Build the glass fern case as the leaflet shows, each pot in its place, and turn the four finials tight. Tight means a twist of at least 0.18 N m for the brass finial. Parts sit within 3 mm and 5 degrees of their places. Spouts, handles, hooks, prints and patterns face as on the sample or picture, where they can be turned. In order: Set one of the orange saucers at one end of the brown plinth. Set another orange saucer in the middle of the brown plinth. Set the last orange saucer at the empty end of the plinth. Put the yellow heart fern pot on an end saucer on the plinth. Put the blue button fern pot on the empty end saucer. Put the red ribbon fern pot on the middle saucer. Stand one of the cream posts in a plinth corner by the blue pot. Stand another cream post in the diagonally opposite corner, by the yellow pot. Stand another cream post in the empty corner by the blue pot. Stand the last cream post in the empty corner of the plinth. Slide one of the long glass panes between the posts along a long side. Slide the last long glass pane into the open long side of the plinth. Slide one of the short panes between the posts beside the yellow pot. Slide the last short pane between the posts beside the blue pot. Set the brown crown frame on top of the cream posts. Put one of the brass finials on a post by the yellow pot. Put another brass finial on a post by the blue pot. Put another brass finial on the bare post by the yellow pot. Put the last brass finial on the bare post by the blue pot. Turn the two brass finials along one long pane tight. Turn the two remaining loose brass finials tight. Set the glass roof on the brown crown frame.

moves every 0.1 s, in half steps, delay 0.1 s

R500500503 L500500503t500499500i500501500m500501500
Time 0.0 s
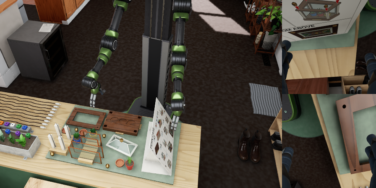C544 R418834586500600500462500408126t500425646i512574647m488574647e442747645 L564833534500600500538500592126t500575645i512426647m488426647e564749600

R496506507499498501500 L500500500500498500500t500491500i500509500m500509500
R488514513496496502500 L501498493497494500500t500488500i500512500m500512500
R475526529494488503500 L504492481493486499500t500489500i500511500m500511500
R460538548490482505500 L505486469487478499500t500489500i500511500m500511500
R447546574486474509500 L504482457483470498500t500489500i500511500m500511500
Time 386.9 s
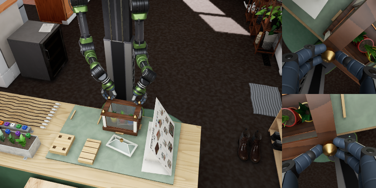C544 R444813571499600501408499540017t500482644i512516646m488516646e399768657 L498813559500600500407500463016t500518644i512487645m488483646e498772651

R500500503499478499500t500498500i500502500m500502500 L500500503500480500500t500502500i500498500m500498500
R500500503500422500500t500497500i500502500m500502500 L500500503500422500500t500502500i500497500m500497500
R499500504500384500500 L500502503500384500500i500498500
R499500504499368499500 L499500501500368500500
R502500504500362497500i500502500m500502500 L500500500499362501500
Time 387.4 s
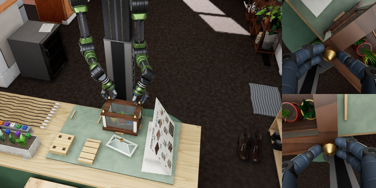C544 R444813571499600500401499511023t500479645i512519646m488519646e399768656 L499813559500600501422501437023t500522645i512484646m488480646e498772652

R500500503500366497500t500502501i500497500m500497500 L500498497497368500500t500501501i500500501m500504500
R500500503503404497500t500503501m500496500 L499498499496404502500t500498500m500502500
R500500503501446499500t500503501 L497500500497446500500t500489497i500507498m500509498
R500500503t500503499m500498499 Lt500479491i500516494m500516494
R500500503500502500500t500511495i500492497m500492497 L499500501499502499500t500478490i500517493m500518493
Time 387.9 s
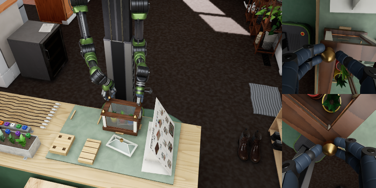C544 R444813571500600499417500444020t500480646i512517647m488517647e402763644 L499813558500600500481500402016t500518644i512486645m488482646e496773661

R499500501500542500500t500517492i500487495m500487495 L497500503499542499500t500486494i500511496m500514495
R499500501500584500500t500515494m500488496 L497500503500584500500t500486494m500515494
R499500501500616500500m500487496 L497500503500616500500t500486495m500515495
R499500501499632499500i500488496 L497500503499634501500m500514495
R500500500499638499500 L497500503499640501500t500484494i500511496m500515494
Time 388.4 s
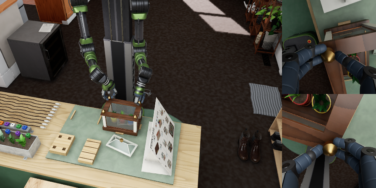C544 R444813571499600500401499485017t500482644i512516646m488516646e400765649 L499813559501600501441501419016t500518644i512487645m488483646e497773658

R500498500499634499500 L499500504497634503500m500515494
R500498500497598497500i500489496m500489496 L499498504499598501500
Rt500513495 L499498504500556503500t500484494i500510496m500514495
Ri500490496 Lt500485494
Rt500512496m500489496 Li500509496
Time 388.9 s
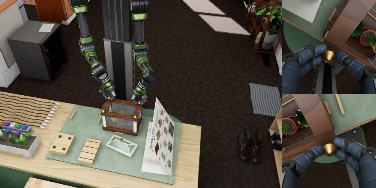C544 R444813570500600500415500553017t500482644i512516646m488516646e398769660 L498813559500600500403500477016t500518644i512488645m488483646e499772647

Lm500513495
Li500509497
Rt500506498i500495498m500495498 Lt500493498i500505499m500507498
R500500503t500500499i500499500m500499500 L499500504t500501500i500501500m500501500
R500500503500476500500t500499500i500501500m500501500 L500502503500474500500t500501500i500499500m500499500
R500502503500436500500t500497500i500502500m500502500 L500502503501434499500t500502500i500497500m500497500
R499502504500396500500i500502500m500502500 L500502503501396499500
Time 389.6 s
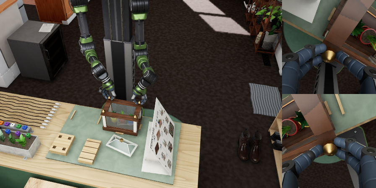C544 R444813570500600499413500549020t500481645i512518646m488518647e398769659 L499813559499600500404499473019t500520645i512487646m488482646e499772648

R499502504500372500500m500502500 L500502503500372500500
R499500504501364499500i500502500m500502500 L499500501499364499500
R500500503501360499500 L500500500497360500500t500500499
R500500503503384497500t500503501i500497500m500496500 L499498499496384499500t500501501
R500498503503426497500 L499498499494426500500t500491498i500507498m500508498
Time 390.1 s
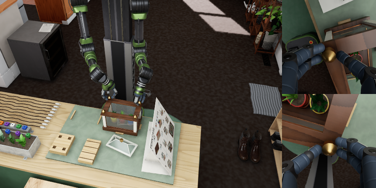C544 R444813571499600499404499473024t500479645i512520646m488520647e400765649 L499813559500600502452502413022t500521644i512484646m488480646e497773658

R500500503t500504501 Lt500481492i500515494m500516494
Rt500504498i500497499m500497498 Lt500475487i500520491m500521491
R499500501500520500500t500510495i500493497m500492497 L497500503500522500500t500479490i500516493m500519492
R499500501499564501500t500512494i500491496m500491496 L496500504500564500500t500480491i500515494m500520492
R499500501497604500500t500510496i500492497 L496498504500604500500t500481492m500519493
